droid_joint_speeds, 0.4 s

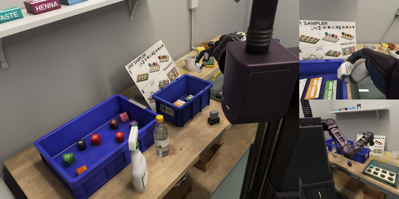R joints -53 18 86 112 72 -67 31, 94 -561 227, 49 19 -85, 29 -96 -6, 36, tips 12 14 104, 20 62 105, 5 62 105, -9 35 47, -18 35 43. Torso joints 866. Base. Camera 342 633 846, 3 -82 -57, -100 2 -9

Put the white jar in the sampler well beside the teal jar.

[-0.09, -0.21, 0.14, -0.68, 0.28, 0.10, -1.10, 0.74, 0.000, 0.000, 0.000, 0.000, 0.000, 0.000, 0.000, 0.000, 0.000, 0.000, 0.000, 0.000, 0.000, 0.000, 0.000, 0.003, 0.000, 0.000, 0.000]
